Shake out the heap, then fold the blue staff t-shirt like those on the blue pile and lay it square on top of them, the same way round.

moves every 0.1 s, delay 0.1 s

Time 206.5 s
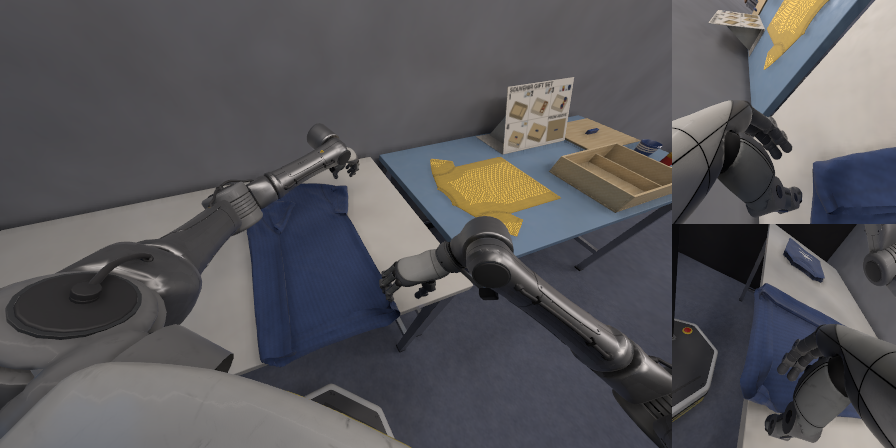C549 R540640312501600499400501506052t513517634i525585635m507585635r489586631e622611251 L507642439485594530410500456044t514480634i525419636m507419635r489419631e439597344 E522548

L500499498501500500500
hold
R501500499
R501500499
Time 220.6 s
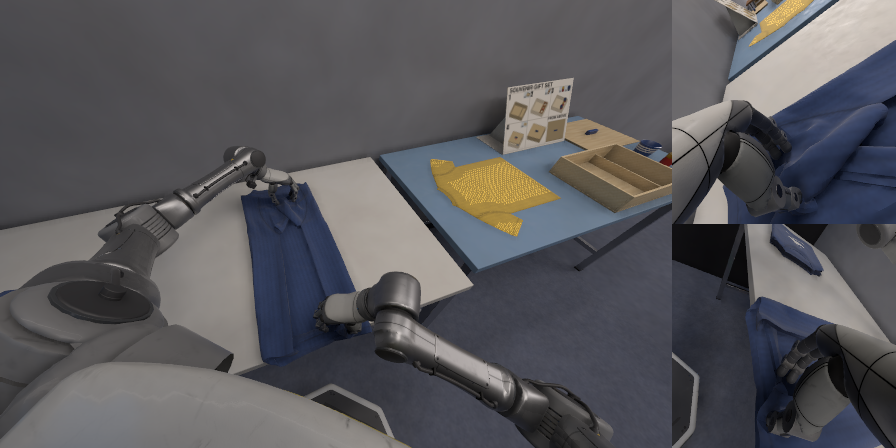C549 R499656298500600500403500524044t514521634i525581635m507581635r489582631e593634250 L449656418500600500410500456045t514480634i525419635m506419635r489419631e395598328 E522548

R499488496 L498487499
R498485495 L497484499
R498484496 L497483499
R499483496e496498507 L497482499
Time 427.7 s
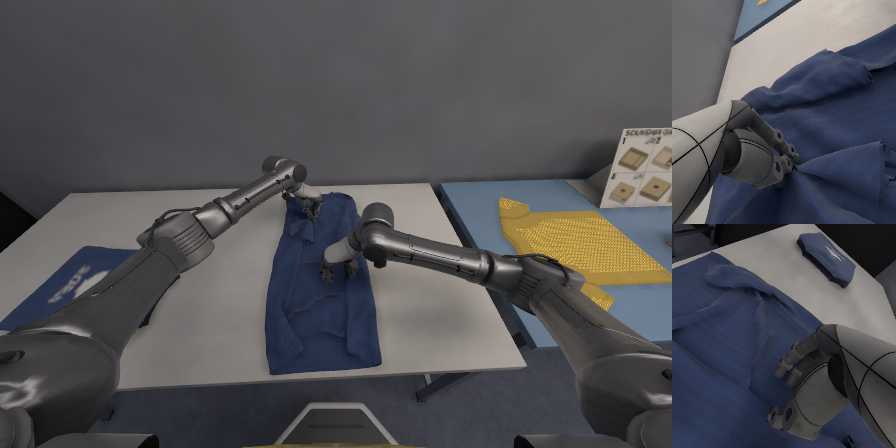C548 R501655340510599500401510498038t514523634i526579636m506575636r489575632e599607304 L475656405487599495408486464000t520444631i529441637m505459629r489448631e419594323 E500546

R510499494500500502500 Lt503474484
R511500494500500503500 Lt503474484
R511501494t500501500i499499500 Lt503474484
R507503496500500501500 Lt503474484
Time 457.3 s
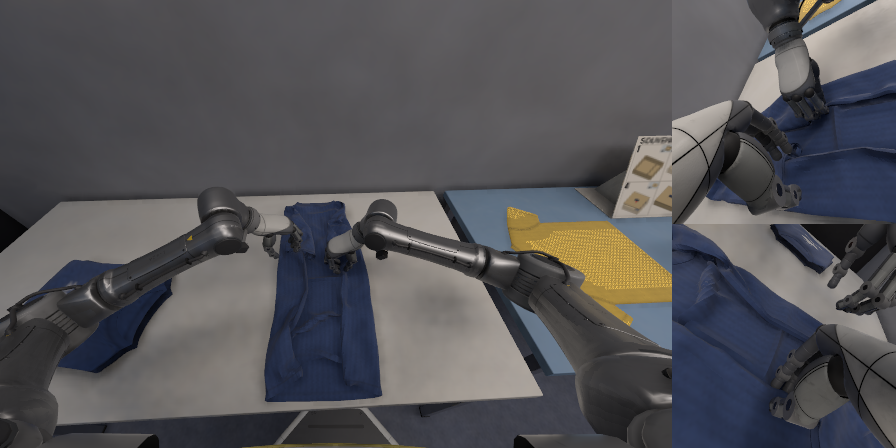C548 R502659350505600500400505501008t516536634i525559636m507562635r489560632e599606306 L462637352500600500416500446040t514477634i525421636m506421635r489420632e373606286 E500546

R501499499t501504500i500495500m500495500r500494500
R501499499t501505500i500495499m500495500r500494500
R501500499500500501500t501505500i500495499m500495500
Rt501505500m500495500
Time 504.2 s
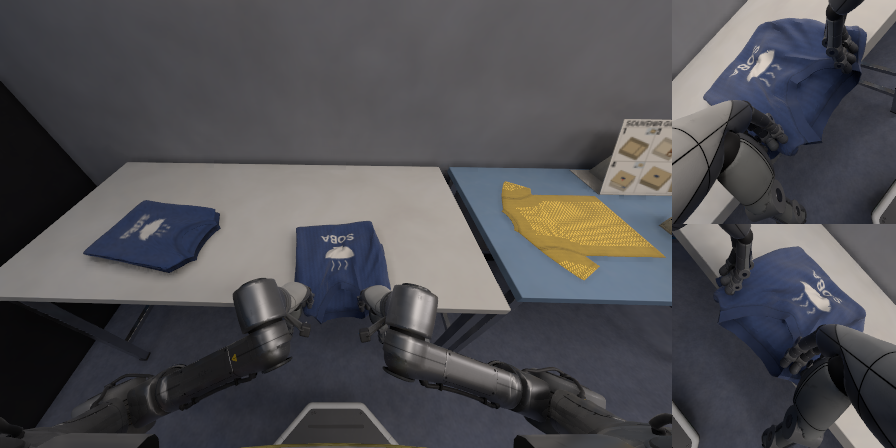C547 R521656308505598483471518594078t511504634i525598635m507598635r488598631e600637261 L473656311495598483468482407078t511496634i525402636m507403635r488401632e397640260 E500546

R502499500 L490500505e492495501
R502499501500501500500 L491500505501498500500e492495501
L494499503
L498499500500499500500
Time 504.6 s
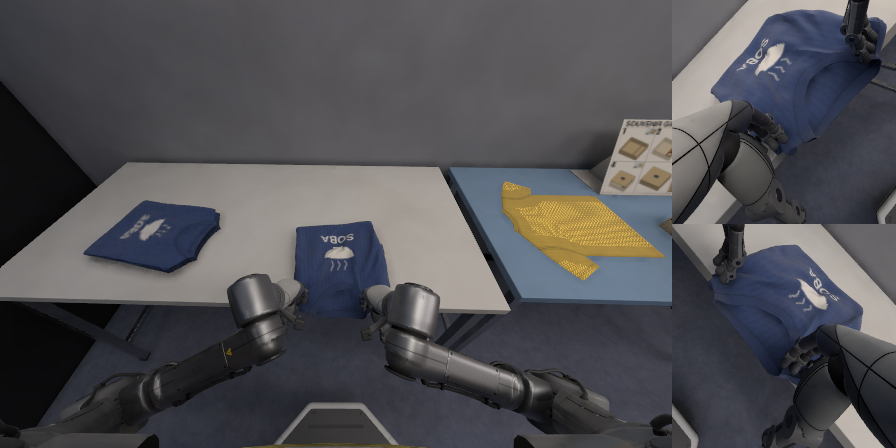C547 R522656308504598483473518595078t511504634i525598635m507598635r488598631e601637260 L469656314495598483471482406078t511496634i525402636m507402636r488401632e394638260 E500546

hold
hold
hold
R500492501t501505500i500496500m500496500r500496500 L500493501t500499500i500502500m500503500r500503500
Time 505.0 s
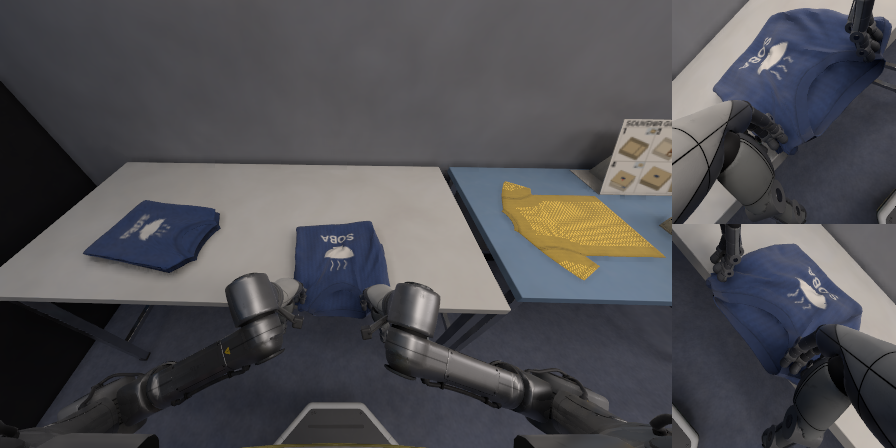C547 R522655308504598483473518595078t511504634i525598635m507598635r488598631e601637260 L469656314495598483472482406078t511496634i525402636m507402636r488401632e394638260 E500546

R500485504t501508500i500492500m500493500r500493500 L500486503t501496500i500506500m500507500r500506500
R500482505t502511500i500490500m500490500r500490500e489502509 L500482505t501492500i500509500m500510500r500510500
R500482507t500501500i500494500m500494500r500494500e474513497 L500483507t502491500i500511500m500511500r500511500
R501481518502501500500t500508500i500496500m500498500r500494500e473511503 L500481517501498500500t502491500i500504500m500505500r500505500
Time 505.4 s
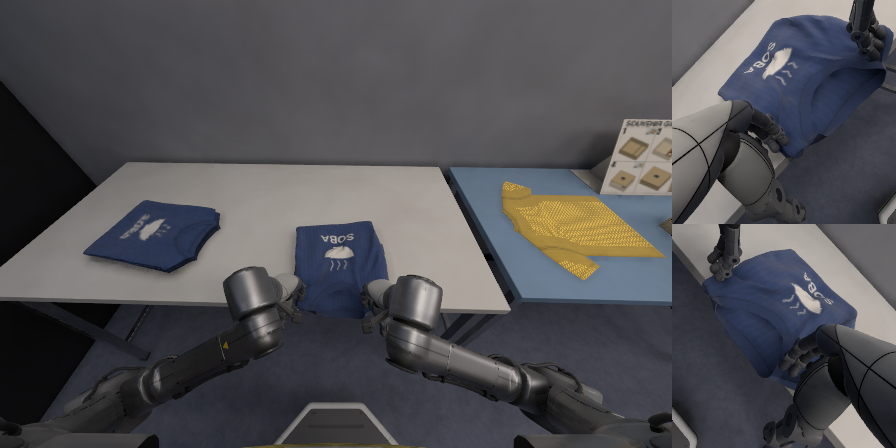C547 R522651310504598483473518595064t512511634i525591635m507591635r488592631e599637263 L469651315495598483472482406068t511493634i525408636m507409636r489407632e395637263 E500546

R502481529503503500500t500500501i500499500m500499500r500499500 L500479528502495500500t500498500i500504500m500504500r500504500
R504481536503504500500t501504500i500496500m500496500r500496500 L501479535503494500500t500497500i500503500
R505482538503504500500t500504500m500498500 L502482536503494500500t500501500i500501500m500501500r500503500
R505488540503503500500t501516497i499491499m500496499 L503489535502494500500t500492499i500504499m500503499r500501500
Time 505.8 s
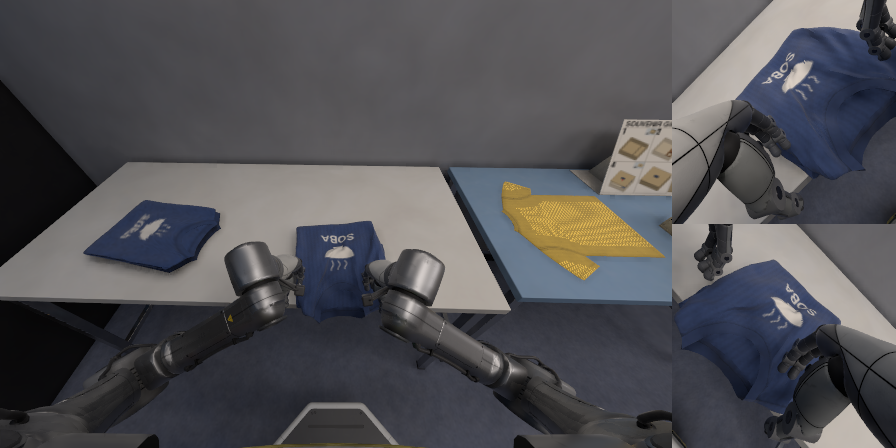C547 R524643321503599485476515596057t513514634i525587635m507587635r488587631e591639268 L469643326496599485477485404055t513486634i525414636m507415636r489414632e399635274 E500546

R505496541502503500500t500501500i500499500m500498500 L503496534502493500500t500499500i500501500m499500500
R505501541502503500500t500498500 L504501534502493500500t500498500i500502500m500501500
R505502542503503500500 L504502535503494500500i500499500m500499500
R505502542503503500500 L504502535503494500500
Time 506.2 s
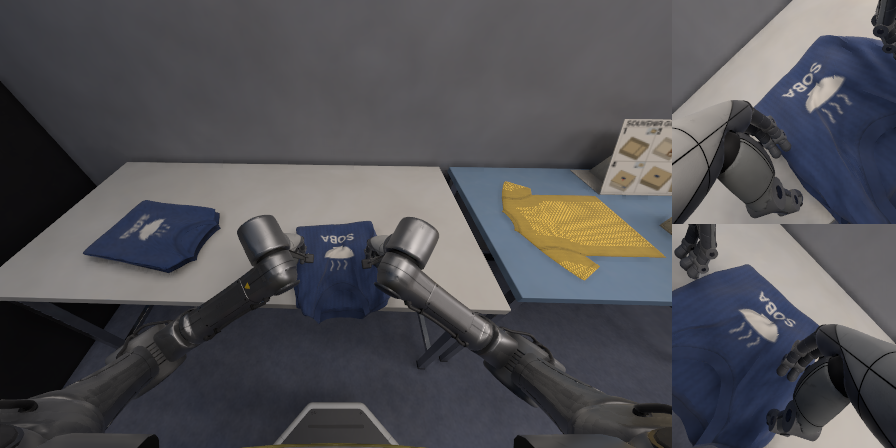C547 R526641338503599487481513597047t514520634i525583635m507584635r488584631e590635278 L471641341497599487487486402050t513483634i525417635m506417635r489416632e405633283 E500546

R506502542503504501500 L504502535503493500500m500499500e509492517
R506502542503503501500 L504502535503493499500
R506502542503503500500 L504501535503494499500
R505502542503503500500 L504502534503494500500
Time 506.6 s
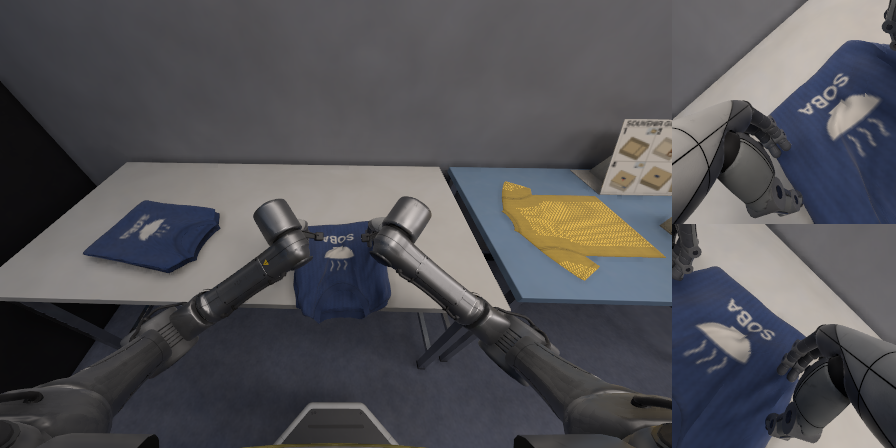C548 R528642354502599489485511598050t513518634i525584635m507584635r488584631e589631285 L472642354498599489495489401051t513483634i525416635m507416635r489415632e409630290 E500546

R505502542503503501500 L504502535503493500500
R506502542503503501500e496487520 L504502535503493500500
R505502539503503500500e495487519 L504502532503494500500
R504501525 L502501520
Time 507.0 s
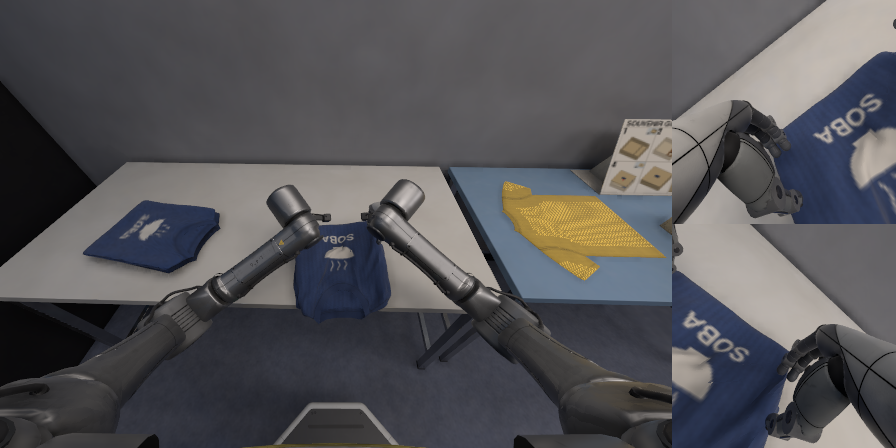C548 R530643375501600492489508599050t513518634i525584635m507584635r488584631e586626293 L475643371500600491505491401051t513483634i525416635m507416635r489415632e415627297 E500546

hold
R500499499
hold
hold
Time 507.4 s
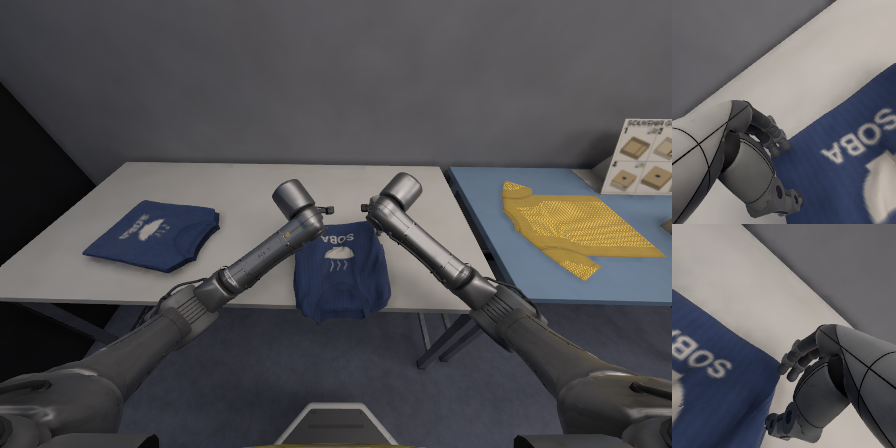C548 R531643381501600493491507599050t513518634i525584635m507584635r488584631e585623296 L475643377500600493508493401051t513483634i525416635m507416635r489415632e417625299 E500546

L500500500
L500500500
hold
R500499499 L500499499
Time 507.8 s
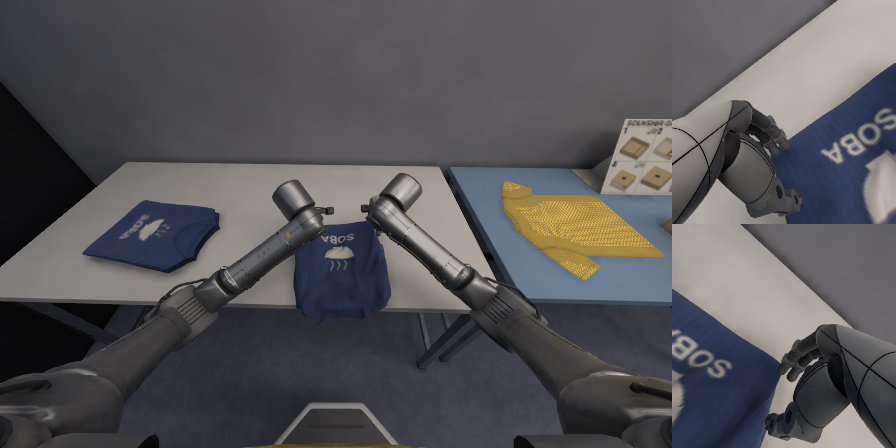C548 R531643381501600494491507599050t513518634i525584635m507584635r488584631e585624296 L475644377500600493508493401051t513483634i525416635m507416635r489415632e417625299 E500546

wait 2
B504501500
B513505500
R499500500 B525510500
B532513500
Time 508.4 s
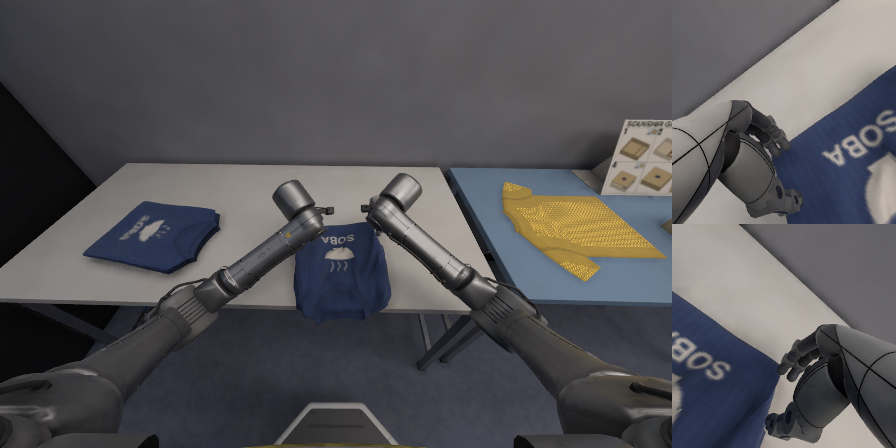C547 R531643382501600494491506599050t513518634i525584635m507584635r488584631e585624297 L475643378500600494508494401051t513483634i525416635m507416635r489415632e416625300 E500546

B531512500
B522509500
hold
hold
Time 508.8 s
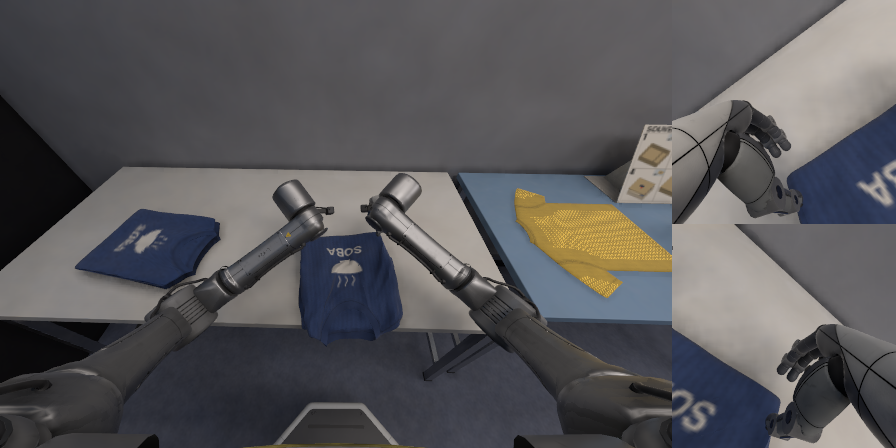C548 R531644381501600493491507599050t513518634i525584635m507584635r488584631e586623294 L475645376500600493508493401051t513483634i525416635m507416635r489415632e418625297 E500546

hold
hold
hold
hold
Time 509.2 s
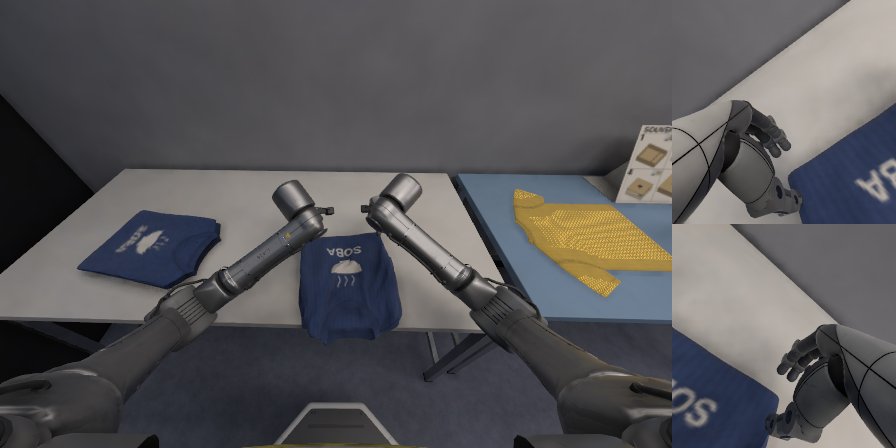C547 R531643382501600494491506599050t513518634i525584635m507584635r488584631e585624297 L475643377500600494508494401051t513483634i525416635m507416635r489415632e417625300 E500546

L500499499
hold
hold
hold
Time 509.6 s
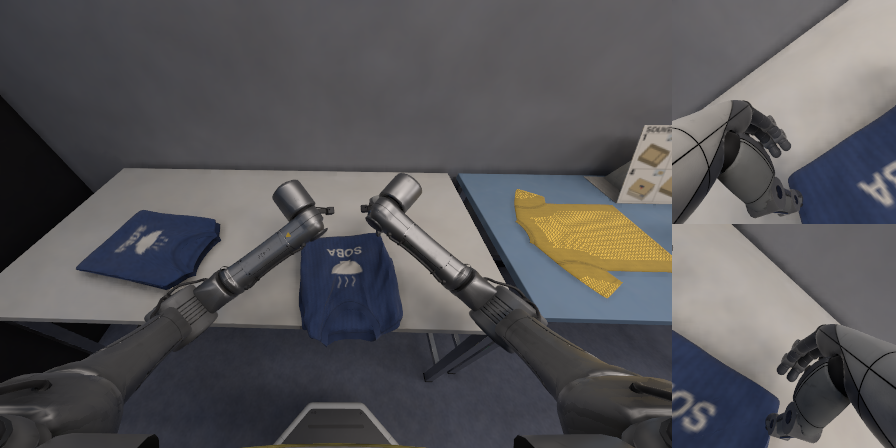C548 R531644381501600493491507599050t513518634i525584635m507584635r488584631e586624296 L475644377500600493508493401051t513483634i525416635m507416635r489415632e417625299 E500546

R499506501r500499500 L499506500t500499500m500501500r500501500
R499512501499500500500t501503500i500496500m500496500r500496500 L499512500499499500500t501495500i500504500m500504500r500505500
R499515501t501504500i500495500m500495500r500495500 L499515500m500505500
R499515502i500495500r500495500 L500515500t501495500i500504500m500505500r500506500
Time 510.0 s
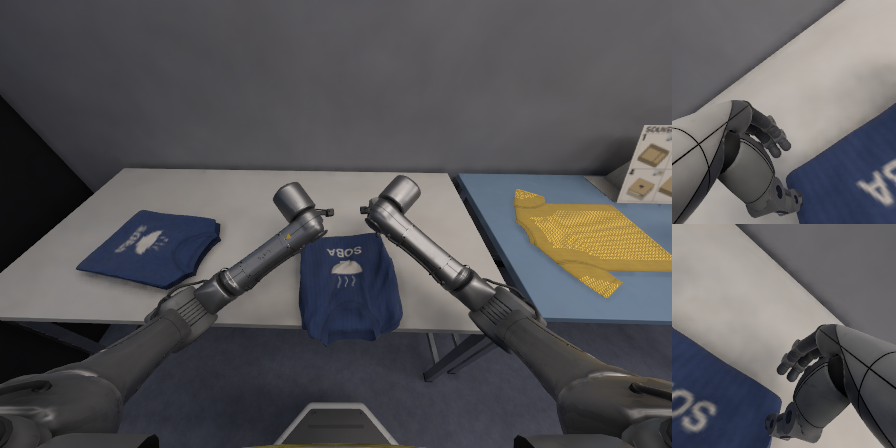C548 R531646382501600493491507599049t513518634i525583635m507583635r489583631e585624295 L475646377500600493509493401049t513482634i525417635m507417635r489417632e417626298 E500546

R499516502499500500500t501504500i500495500m500495500r500495500 L500514500499500499500t501495500i500504500m500505500r500505500
R499515501i500496500m500496500r500496500 L499514500i500504500m500504500
R499512500t500503500i500497500 L499512500i500504500m500503500
R500509499t500503500 L499510499500499500500t500496499i500501500
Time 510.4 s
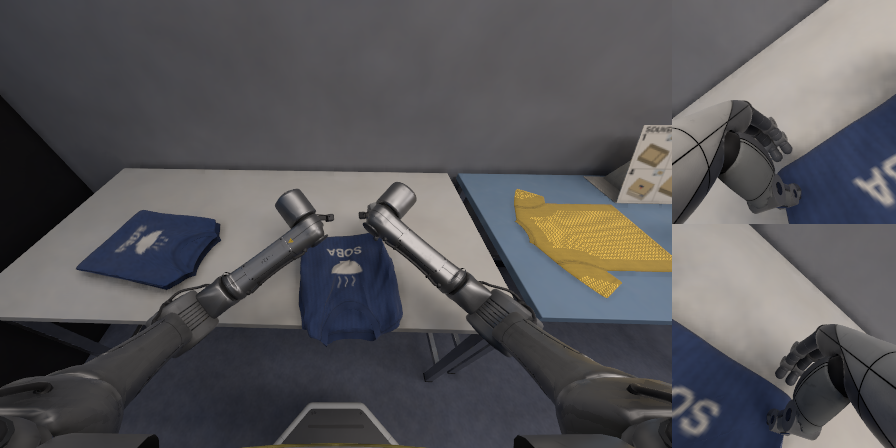C548 R531653383501600491491509599037t514523634i525577635m507577635r489577631e584625294 L475653378501600491509491401036t514475634i525422635m507424635r489424632e418627296 E500546

R500507499t500502500i500498500r500497500 L500508498t501489498i500505499m500503499r500505500
R500507499t501510498i499494499m500497499r500494500 L500507499t500500499i500499500m500501500r500501500
R500507499t500501500i500500501m500499500r500501500 L500507499t500496500i500503500m500502500r500503500
R500507499t500504500i500498500m500499500r500499500 L499507499t499505501i500499501m500499501r500497500
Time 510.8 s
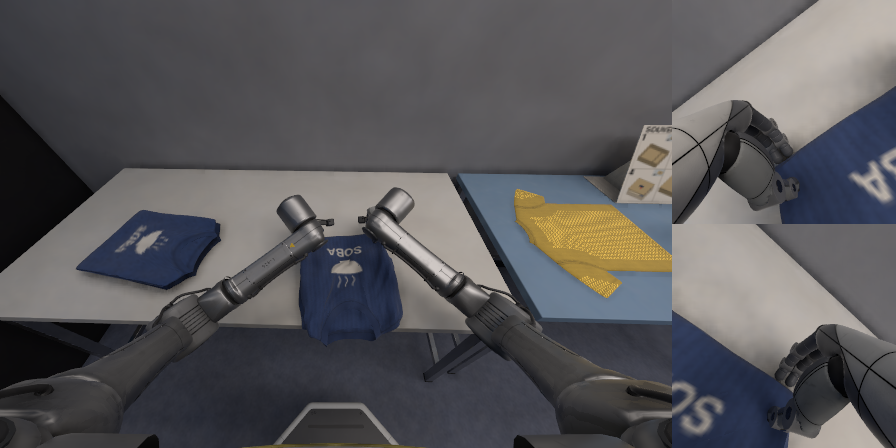C548 R531657383501600491491509599031t515527634i525573635m507575635r489573631e583627293 L475657378501600491510491401026t516468633i525426635m507426635r489427632e418629295 E500546

R500505499t499496502i500503501m500501501r500503500 Lm500499500
Ri500502500 L500501499t499505501
Rt499496501i500502500r500502500 Lt499504501
Lt499504501
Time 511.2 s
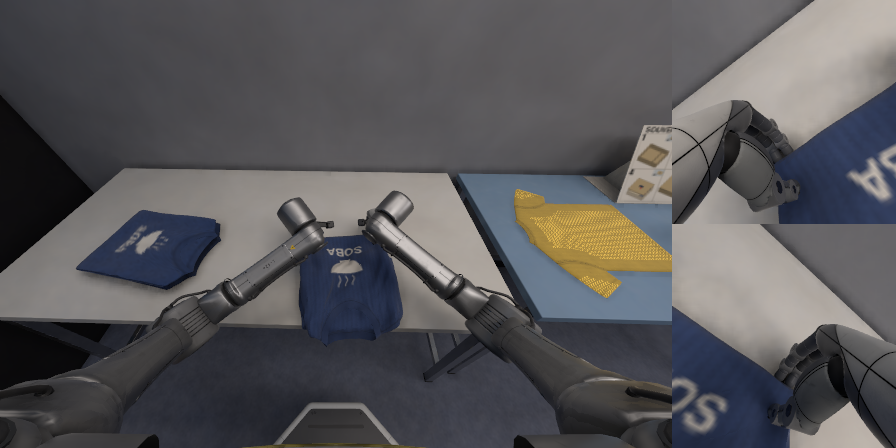C548 R531659383501600491491509599030t515528634i525574636m507575635r489574631e583627293 L475659378501600491510491401031t515472634i525425636m507425635r489424632e418629294 E500546

hold
Rt500497500
hold
L500501499
hold
Lt500502500
hold
hold
Rt500499500
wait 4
Rt500499500 Lt500501500
hold
hold
Rt500500501i500498500m500498500r500498500 Lt500500501i500502500m500501500r500502500
Rt501504500i500495500m500495500r500495500 Lt501496500i500506500m500505500r500506500
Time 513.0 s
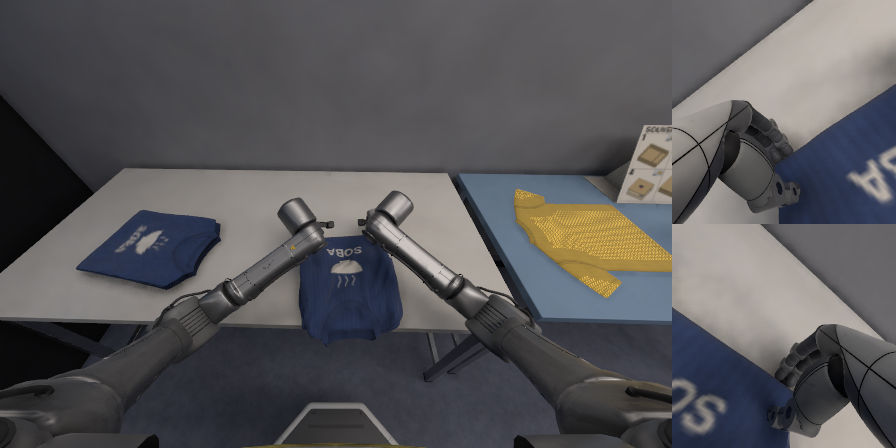C548 R531659383501600491491509599033t515526634i525575636m507575635r489575631e583627293 L475659378501600491510491401033t515474634i525425636m507425635r489424632e418629294 E500546

Ri500494500m500495500r500495500
Rt501505500i500494500m500495500r500495500 Lt501495500i500506500m500505500r500506500
Rt501505500i500494500m500494500r500495500 Lt501495500i500506500m500505500r500506500
Rt501505500i500494500m500494500r500495500 Li500506500m500505500r500506500
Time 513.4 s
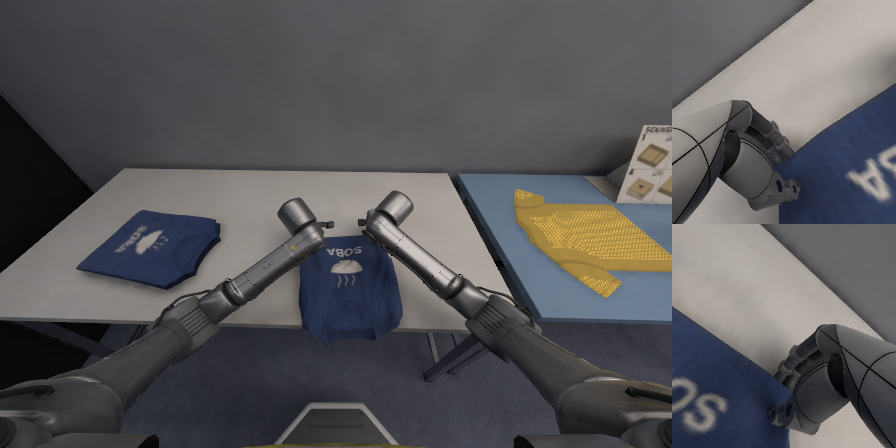C548 R531659383501600491491509599024t515528634i525568636m507569636r489570631e583627293 L475659378501600491510491401025t515471634i525431636m507430635r489431632e418629295 E500546

Rt501506500i500494500m500494500r500495500 Lt501494500i500507500m500505500r500506500
R500501500t501506500i500494500m500494500r500495500 Lt500498499i500508499m500505500r500506500
Rt501507500i500494500m500494500r500495500 Li500509499m500506500r500506500
Rt501503499i500493499m500494499r500495500 Li500509499m500506500r500506499
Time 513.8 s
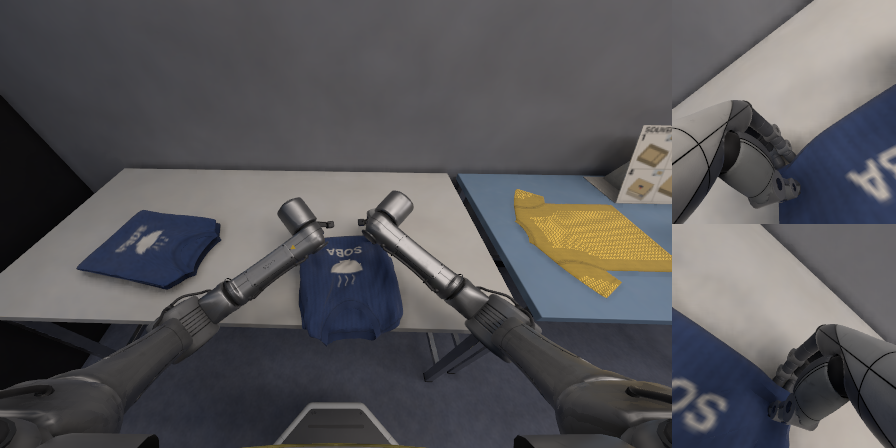C547 R531659383501600491491509599015t515531635i525562636m507562636r489563632e583627293 L475659378501600491510491401019t515472635i525437636m507436636r489439632e418629295 E500546

R500501499i500493499m500493499r500495500 L499500499i499508499m500506500r500506499
R500500499i500493499m500493499r500494500 L499500499i499509498m500507499r500506500
Ri500494499m500493499r500494500 Li499508498m500507499r500505500
Ri499494498m499493499r500494500 L500501499i499507498m500507499r500504500
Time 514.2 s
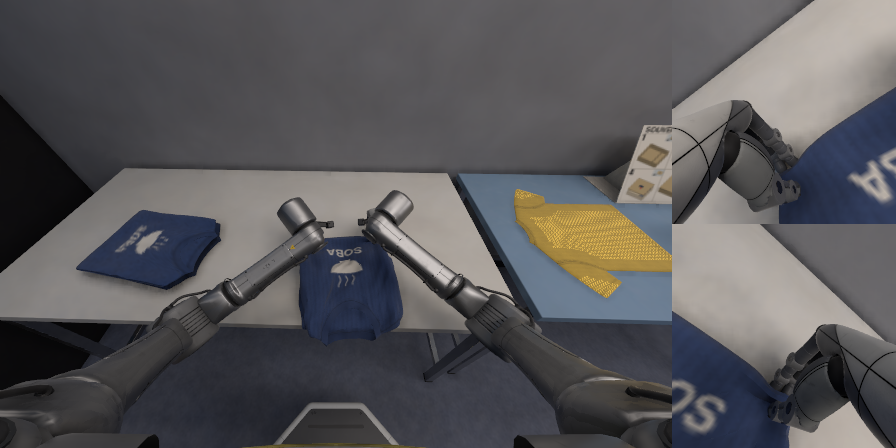C548 R531659383501600491491509599011t515530635i526556636m507557636r489557632e583627293 L475659378501600491510491401014t515473634i526443636m507442636r489446632e418629294 E500546

Rt502514497i498493498m499496498 Li499503499m500501499
Rt503525493i497489496m499493496 Lt502485497i498507497m499503498
Rt504534488i496485493m499491494 Lt503475493i497512495m499505497
Rt503531489 Lt504468489i496516493m499508496
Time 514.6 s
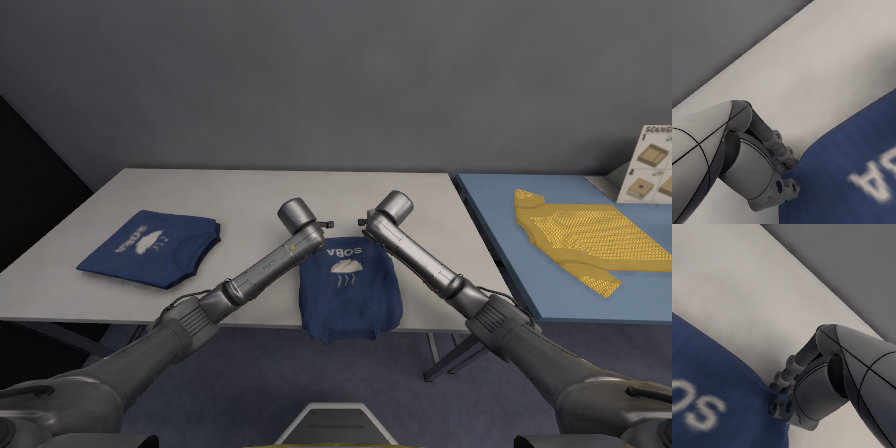C548 R531659383501600491491509599003t516535634i525553635m506555636r489552632e583627293 L475659378501600491510491401007t515470634i525447635m506446635r489449631e418629294 E500546

Rt503530488i496483492m499490495r500499499 Lt503470489
Rt503529488 Lt503471490i496516493m500508496
R500501499t503529488 Lt503471490i500517492
Rt503529488 Lt503471489m499509496
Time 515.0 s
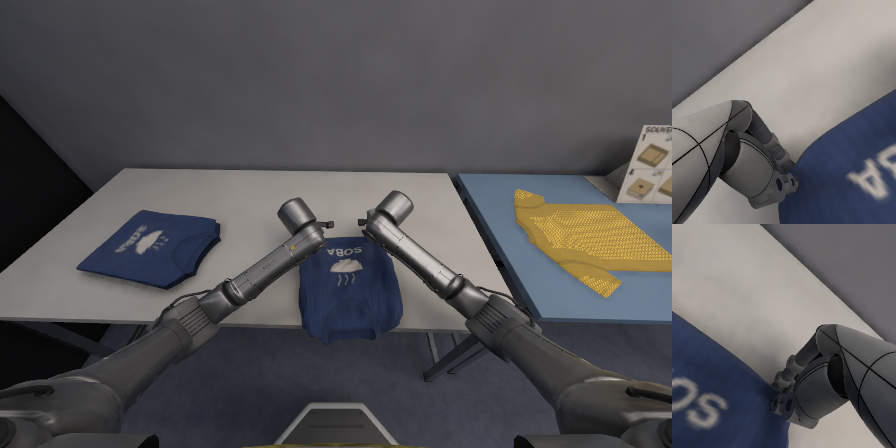C548 R531659383501600491491509599001t516536634i526553635m505555636r489552631e583627293 L475659378501600491510491401003t516467634i521448635m507447635r489448631e418629295 E500546

Rt503529488m500489494 Lt503470489m498510496
R500500499t503530488m500488494 Lt503470489
Rt503530488 Lt503470489
Rt503530488 Lt503470489m500510495
Rt503530488 Lt503470489
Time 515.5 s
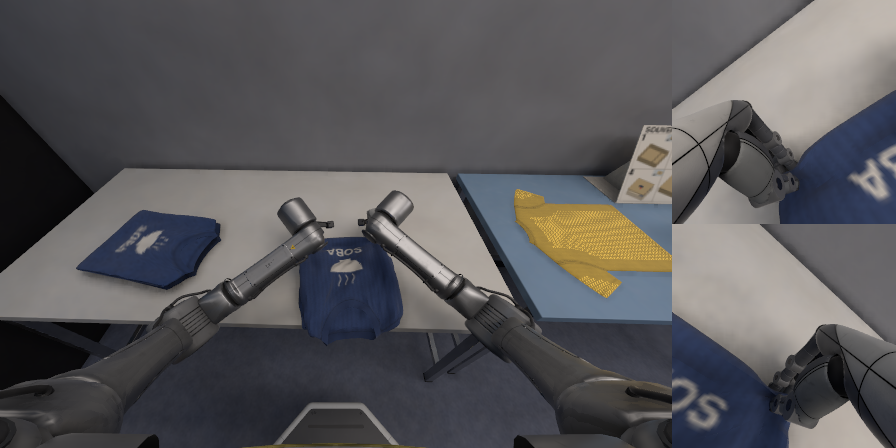C548 R531659383501600491491509599001t516536634i526552635m505555636r489552631e583627293 L475659378501600491510491401003t516467634i524449635m505447636r489448632e418629295 E500546

Rt503530488 Lt503469489
Rt503530488 Lt503469489
Rt503530488 Lt503469489
Rt503530488 Lt504469488m499511494
Rt503530488 Lt504469488
Rt503530488 Lt504469488
Rt503530488 Lt504469488
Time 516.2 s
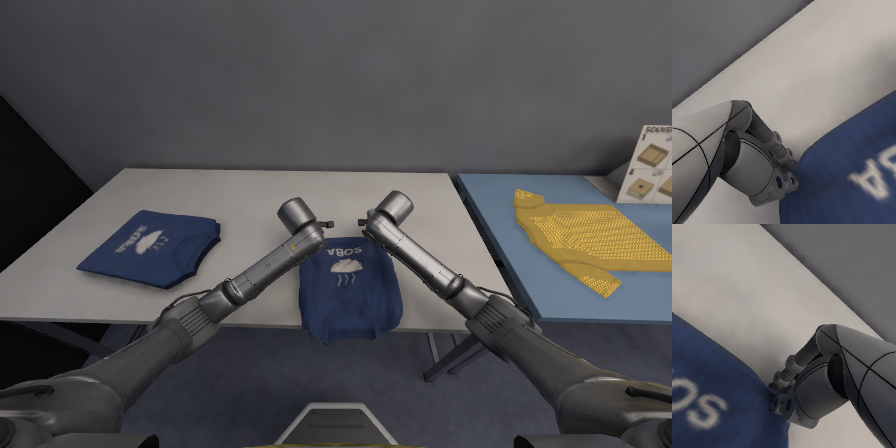C548 R531659383501600491491509599001t516536634i526552635m504555636r489552631e583627293 L475659378501600491510491401003t516466634i524448635m503447636r489449631e418629295 E500546

Rt503530488 L500500499t504469488m503510495
Rt503530488 Lt504469488
Rt503530488 Lt504469488
Rt503530488 Lt504469488
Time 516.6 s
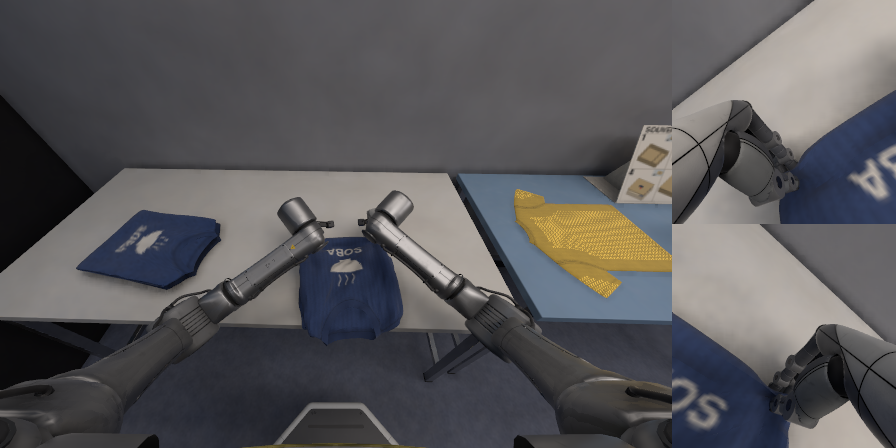C548 R531659383501600491491509599001t516536634i526552635m504555636r489552631e583627293 L475659378501600491510491401003t516466634i524448635m507447636r489449631e418629295 E500546

Rt503530488 Lt504469488
R500500499t503530488 Lt504469488
R500495501t503530488 L499496500t504469488
R500489502500499500500t503530488 L499490502t504469488
R500485503t503530488 L499485503t504469488
R500484503t503530488 L499484503t504469488
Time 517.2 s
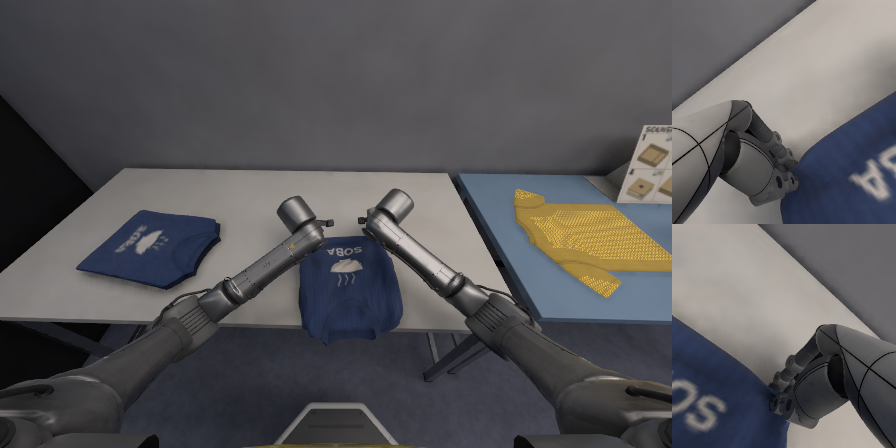C548 R531657384501600491490509599001t516536634i526552635m504555636r489552631e583626294 L475657378501600491510491401002t516466634i524448635m508447636r489449631e418629295 E500546

R500484502t503530488 L499484502t504469488
R500484502t503530488 L499485502t504469488
R500484503t503530488 L499484502t504469488
R500485503t503530488 L498484503501500500500t504469488
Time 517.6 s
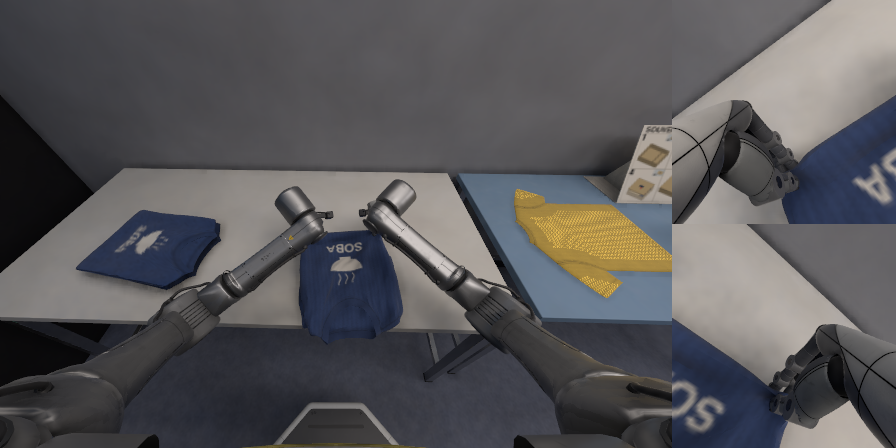C548 R531652385501600491490509599001t516536634i526552635m504555636r489552631e583624296 L475652379501600491510491401002t516466634i524448635m508447636r489449631e418627298 E500546

R500485503t503530488 L498485503t504469488
R500485503500499501500t503530488 L498486502t504469488
R494490506500497501500t503530488 L495490501500498501500t504469488
R488496510500495500500t503530488 L490495499500495501500t504469488
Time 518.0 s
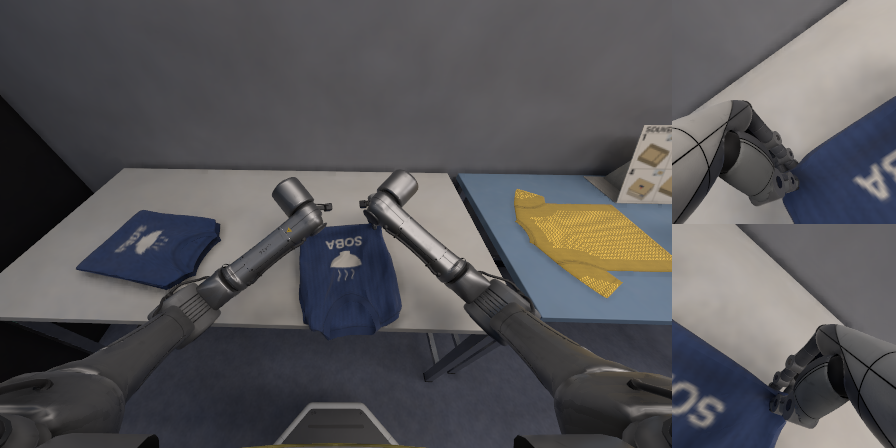C548 R531645387501600491489509599001t516536634i526552635m504555636r489552631e583622299 L474645381501600492510492401002t516466634i524448635m508447636r489449631e418625300 E500546

R484499512500493499500t503530488 L487499498500493500500t504469488
R484498513500492500500t503530488 L486499498500492500500t504469488
R484499512500492500500t503530488 L486499498500492500500t504469488
R484499512501493500500t503530488 L487499498500493500500t504469488
